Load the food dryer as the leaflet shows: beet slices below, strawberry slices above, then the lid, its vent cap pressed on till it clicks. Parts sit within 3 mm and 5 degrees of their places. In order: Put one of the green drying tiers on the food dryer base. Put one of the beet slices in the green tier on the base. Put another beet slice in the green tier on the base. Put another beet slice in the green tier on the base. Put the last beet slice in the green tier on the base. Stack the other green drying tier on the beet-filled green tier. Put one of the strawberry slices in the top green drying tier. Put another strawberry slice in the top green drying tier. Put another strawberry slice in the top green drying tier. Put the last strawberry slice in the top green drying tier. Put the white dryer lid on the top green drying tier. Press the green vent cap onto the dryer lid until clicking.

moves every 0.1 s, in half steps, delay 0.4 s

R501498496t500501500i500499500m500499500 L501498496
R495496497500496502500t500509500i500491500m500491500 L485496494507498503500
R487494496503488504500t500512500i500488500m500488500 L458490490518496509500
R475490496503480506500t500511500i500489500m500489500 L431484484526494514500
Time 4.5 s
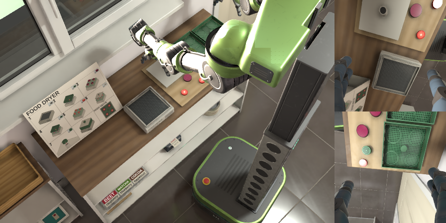C561 R566885617500600500421500561126t500425646i512574647m488574647e582807549 L470885525500600500579500439126t500575645i512426647m488426647e498795468

R464488491503474506500t500510499i500490499m500490499 L411476475533494519500
R454484489503470506500t500511500i500489500m500489500 L401464463536494523500
R445484486503466506500t500511500i500489500m500489500 L397454449537492527500
R436482481503460506500t500501500i500499500m500499500 L397442433537490531500
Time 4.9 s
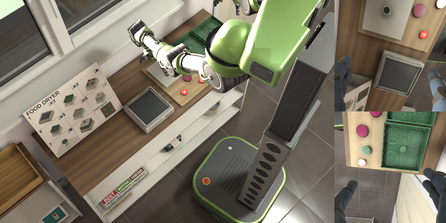C561 R565885617499600500419499558111t500435646i512563647m488563647e582807548 L467885525498600504580504440126t500575645i512426647m488426647e498796466

R426482477503456506500t500509500i500493500m500493500 L401432420535490533500
R414480469503450506500t500503500i500496500m500496500 L404422404534490535500
R405478460503446506500t500504500 L410412390530490536500
R393478450503442506500t500506500i500495500m500495500 L418406377528488536500
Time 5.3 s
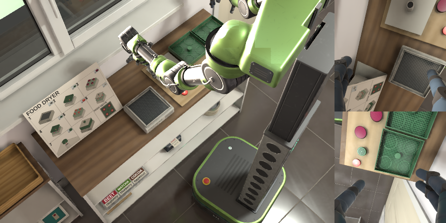C561 R558883615496600501410496544087t500448646i512551647m488551647e580808546 L451879520485596522580525446126t500575645i512426647m488426647e500806453

R383478439501438506500t500517498i500487499m500487499 L427402366524488537500
R375476426501434504500t500505500i500496500m500496500 L438402358520486537500
R369474411501430504500t500495500i500503500m500503500 L447402352516486538500
R364474395502428502500 L457404351512486537500
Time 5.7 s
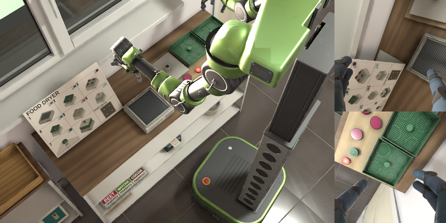C561 R544880611493600501402493519079t500451646i512547647m488547647e576810541 L436867506467587538576548457126t500575645i512426647m488426647e505816437

R360474380502424502500 L465408350509486535500
R360472364502422500500 L473414350505486532500
R361472349502420500500 L477422352503486530500
R369472334502418500500 L482430357498486527500
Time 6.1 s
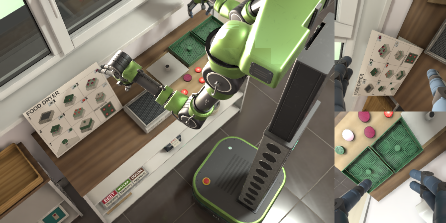C561 R525877600491600498402491484070t500456646i512543647m488543647e571812534 L426852485449574544568566468126t500575645i512426647m488426647e512821424

R375474321504416499500 L485440363495484523500
R386472309504416499500 L490448368493484519500
R398472299504418497500 L493458374493484517500
R415474293504420497500 L494466380490486514500
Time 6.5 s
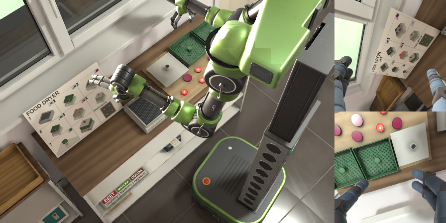C561 R503873579493600496417492445075t500453646i512545647m488545647e565813524 L421838462434563542558578475126t500575645i512426647m488426647e521824415

R429474290504420497500 L495472387490488512500
R446474294506424497500 L494478396489488510500
R459476298506426497500 L497484403491488507500
R474478308506432497500 L498490411491488505500
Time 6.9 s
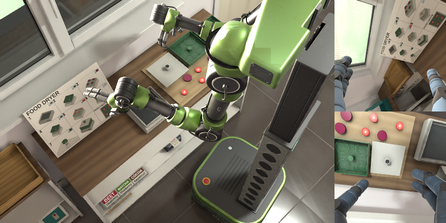C561 R485869549496600496449494414076t500453646i512546647m488546647e562815512 L418831441425556534551583476126t500575645i512426647m488426647e526825411

R486480320504438497500 L500494419492490503500
R497484361502452500500 L501496439494492503500
R501490415 L500496464496494501500
R502494461
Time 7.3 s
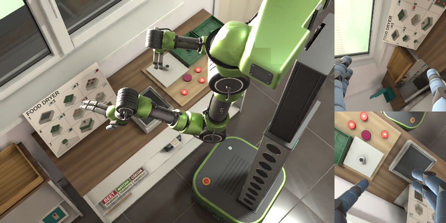C561 R477865517499600498487498401076t500453646i512546647m488546647e561816499 L417827425420554527549584475126t500575645i512426647m488426647e528825410

L502498498498498500500
hold
hold
L504498499
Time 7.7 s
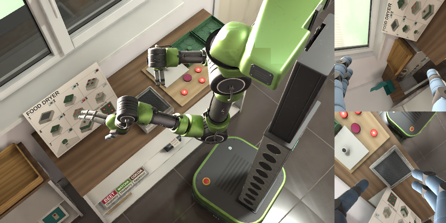C561 R476863496500600500512500401076t500453646i512546647m488546647e563816491 L417827415419554522549584475126t500575645i512426647m488426647e529825409

hold
R504498499
R506498499 L506494499
R506498501 L508494499
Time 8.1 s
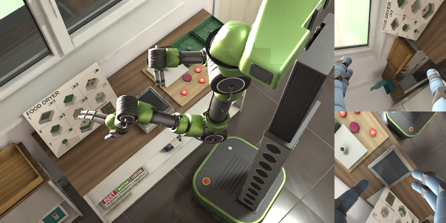C561 R475863496500600500513500401076t500453646i512546647m488546647e563816491 L417827415419554521549583474126t500575645i512426647m488426647e529825409

hold
hold
hold
hold
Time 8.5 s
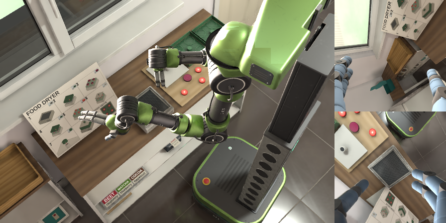C561 R476863496500600500513500401076t500453646i512546647m488546647e563816491 L417827415419554521549583474126t500575645i512426647m488426647e529825409

R502500500 L502500500
R502508500e498510500 L502508502e498510500
R502522500e498524500 L502522502e498524500
R504540499e498540500 L504540501e498542500
R504556501e500552500 L504556499e502552500
R504566501e500558500 L504566499e504558499
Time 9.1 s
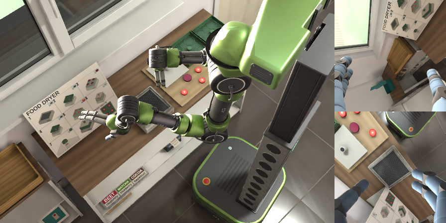C561 R476862496500600500513500401076t500453646i512546647m488546647e563816491 L417827415419554521549583474126t500575645i512426647m488426647e529825409

R502568502e500558500 L502568500e504560499
R502564500e498558500 L502562502e502560500
R502560500e498558500 L504558501e500558500
R502556500e498558500 L504556501e498558500
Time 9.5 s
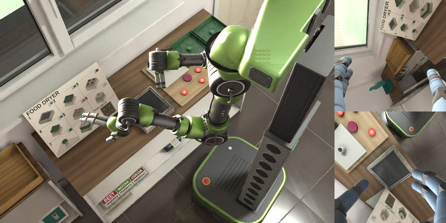C561 R476868496500600500513500401076t500453646i512546647m488546647e563821491 L417832415419554521549583474126t500575645i512426647m488426647e529830409

R504554499e500558500 L504554499e498558500
R504556501e500558500 L504556499e498558500
R504556501e500558500 L502556500e498558500
R502556502e498558500 L502554500e498558500
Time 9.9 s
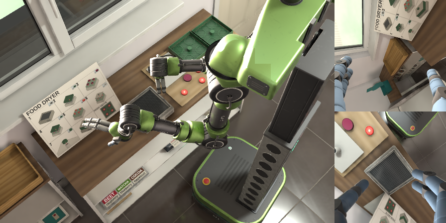C561 R476878496500600500513500401076t500453646i512546647m488546647e563830491 L417842415419554521549583474126t500575645i512426647m488426647e530839409

R502556500e498558500 L502554502e498558500
R502552500e498558500 L504550501e496558501
R502542500e498556500 L504542501e492558499
R502528500e498542500 L504528499e492542499
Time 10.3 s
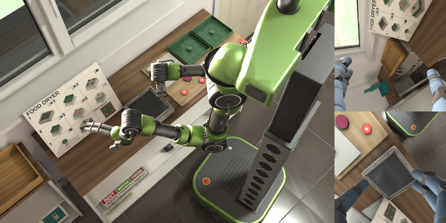C561 R476887496500600500513500401076t500453646i512546647m488546647e563839491 L417851415419554521549583474126t500575645i512426647m488426647e530848409

hold
L502504500
hold
hold
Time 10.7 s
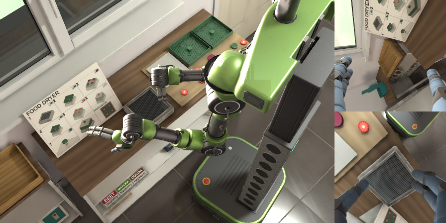C561 R476895496500600500513500401076t500453646i512546647m488546647e563848491 L417860415419554521549583474126t500575645i512426647m488426647e530857409

R511506517500498500500
R518512536t500504500i500496500m500496500
R531522568t500512500i500488500m500488500
R543530595t500512500i500488500m500488500
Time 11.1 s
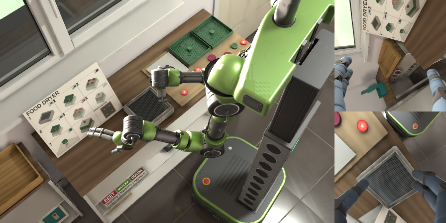C561 R476897496500600500513500401076t500453646i512546647m488546647e563851491 L417861415419554521549583474126t500575645i512426647m488426647e529860409

R552538615t500512500i500488500m500488500
R558542629t500504500i500497500m500497500
R559544635t500509498i500493499m500493499
R560544637t500504500i500496500m500496500
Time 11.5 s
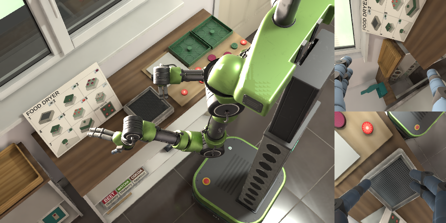C561 R478899502500600500514500401062t500460646i512539647m488539647e565852493 L417862415419554521549583474126t500575645i512426647m488426647e529860409

R562544638t500505500i500495500m500495500
R562544638t500505499i500495499m500495499
R562544638t500516495i500487497m500487497
R562544638t500503500i500497500m500497500
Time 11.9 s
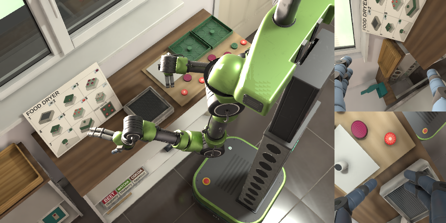C561 R486906521500600499514499401043t500470645i512530646m488530646e573856498 L417862415419554521549583474126t500575645i512426647m488426647e529860409

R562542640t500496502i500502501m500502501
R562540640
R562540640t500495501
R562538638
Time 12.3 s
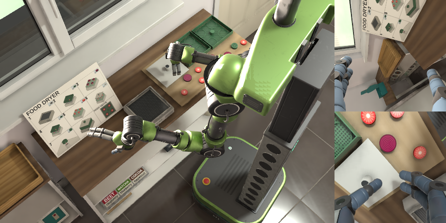C561 R495913543501600499514499401024t500481643i512521645m488521645e580857502 L417862415419554521549583474126t500575645i512426647m488426647e529860409

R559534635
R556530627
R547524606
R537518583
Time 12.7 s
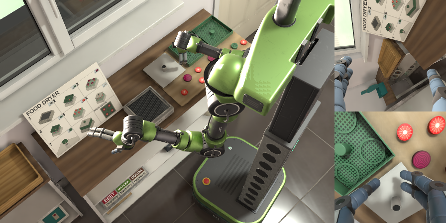C561 R504919565500600499514499401035t500473645i512525646m488525646e582857507 L417862415419554521549583474126t500575645i512426647m488426647e529860409

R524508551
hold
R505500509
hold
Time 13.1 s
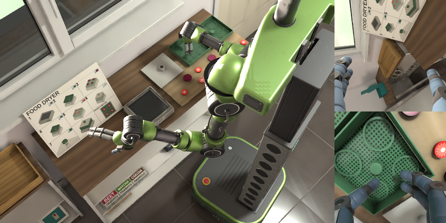C561 R512924584500600499514499401036t500473645i512525646m488525646e581856513 L417862415419554521549583474126t500575645i512426647m488426647e529860409

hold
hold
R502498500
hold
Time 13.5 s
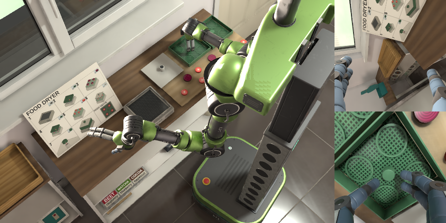C561 R514925588500600499514499401036t500473645i512525646m488525646e581856515 L417862415419554521549583474126t500575645i512426647m488426647e529860409

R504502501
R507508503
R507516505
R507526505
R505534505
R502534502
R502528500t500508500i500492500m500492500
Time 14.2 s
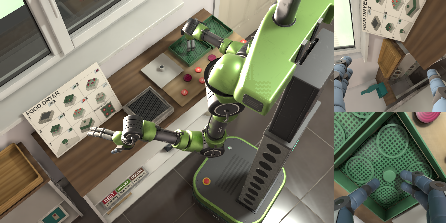C561 R514926589500600500514500401036t500473645i512525646m488525646e581856515 L417862415419554521549583474126t500575645i512426647m488426647e529860409

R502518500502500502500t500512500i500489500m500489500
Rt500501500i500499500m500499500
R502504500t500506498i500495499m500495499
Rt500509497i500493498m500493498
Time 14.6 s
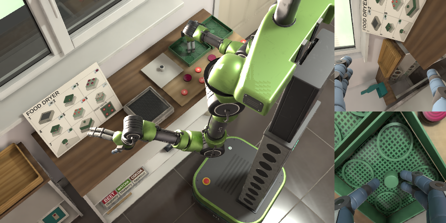C561 R514931590500600500514500401035t500473645i512525646m488525646e580855516 L417862415419554521549583474126t500575645i512426647m488426647e529860409

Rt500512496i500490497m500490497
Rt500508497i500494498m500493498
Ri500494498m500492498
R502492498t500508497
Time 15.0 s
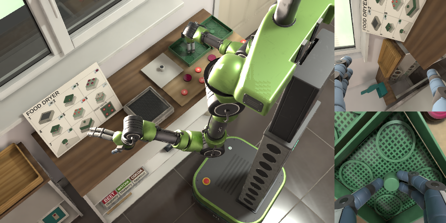C561 R514933590500600500514501401021t500481645i512518646m488519646e580855516 L417862415419554521549583474126t500575645i512426647m488426647e529860409

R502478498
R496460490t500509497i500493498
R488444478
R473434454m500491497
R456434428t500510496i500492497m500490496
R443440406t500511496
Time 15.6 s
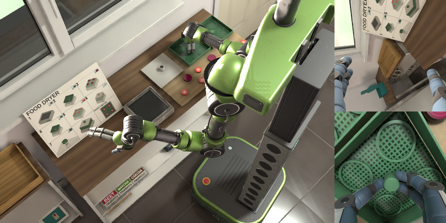C561 R515932590500600500514500401018t500482644i512517646m488518646e580855516 L417862415419554521549583474126t500575645i512426647m488426647e529860409

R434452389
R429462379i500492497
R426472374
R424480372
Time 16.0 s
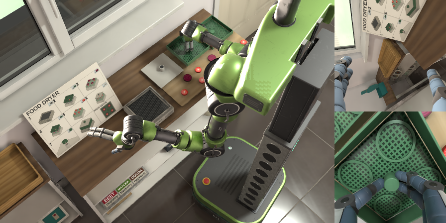C561 R511923584500600501514501401018t500482644i512517646m488518646e581856513 L417862415419554521549583474126t500575645i512426647m488426647e529860409

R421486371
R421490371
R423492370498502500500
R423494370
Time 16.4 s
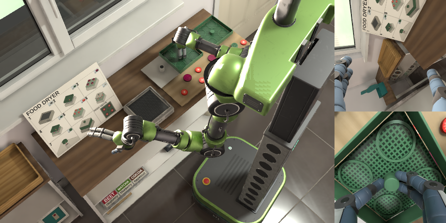C561 R501917567500600501514501401018t500483644i512517646m488518646e580857508 L417862415419554521549583474126t500575645i512426647m488426647e529860409

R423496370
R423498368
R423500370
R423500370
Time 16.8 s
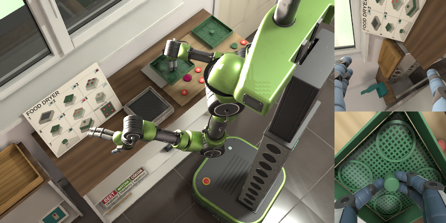C561 R488915546500600501513501401018t500483644i512517646m488518646e574855505 L417862415419554521549583474126t500575645i512426647m488426647e529860409

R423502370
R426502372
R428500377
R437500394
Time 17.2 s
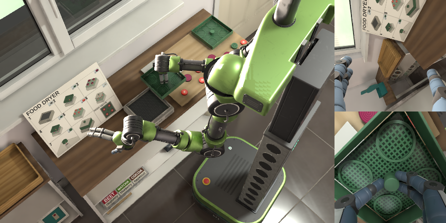C561 R476915526500600501513501401018t500483644i512517646m488518646e564852500 L417862415419554521549583474126t500575645i512426647m488426647e529860409

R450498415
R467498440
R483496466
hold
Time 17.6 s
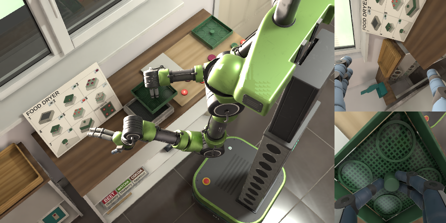C561 R464916506500600501513501401018t500483644i512517646m488518646e552846494 L417862415419554521549583474126t500575645i512426647m488426647e529860409

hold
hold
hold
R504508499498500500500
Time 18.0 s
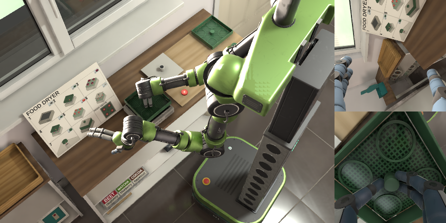C561 R458916495500600501513501401018t500483644i512517646m488518646e543839489 L417862415419554521549583474126t500575645i512426647m488426647e529860409

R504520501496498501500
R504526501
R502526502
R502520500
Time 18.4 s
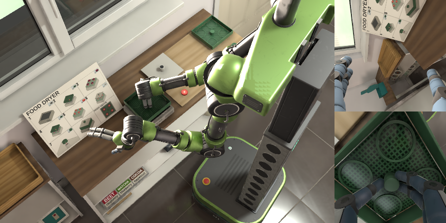C561 R457916494500600500513500401018t500483644i512517646m488518646e543839488 L417862415419554521549583474126t500575645i512426647m488426647e529860409

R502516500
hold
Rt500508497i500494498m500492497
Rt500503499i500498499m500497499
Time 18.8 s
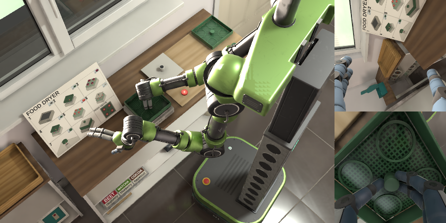C561 R457920494500600499513499401018t500483644i512517646m488518646e542838489 L417862415419554521549583474126t500575645i512426647m488426647e529860409

Rt500499500i500501500m500501500
Rt500498500i500502500m500502500
Rt500497500i500503500m500503500
Rt500496500i500504500m500504500
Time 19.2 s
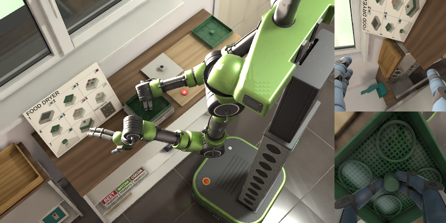C561 R457922494500600499514499401018t500482644i512517646m488518646e541837489 L417862415419554521549583474126t500575645i512426647m488426647e529860409

Rt500494500i500507500m500505500
Rt500495500
Rt500497501
R504494501i500501501
R504480501t500499501
R507464503t500495500i500505500m500505500
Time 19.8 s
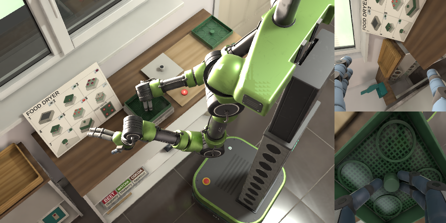C561 R457922494500600499514499401028t500477644i512522646m488523646e541837489 L417862415419554521549583474126t500575645i512426647m488426647e529860409

R523448519500506500500t500490500i500509500m500510500
R544438538500510500500i500509500
R572444562500518500500
R591458579500524500500
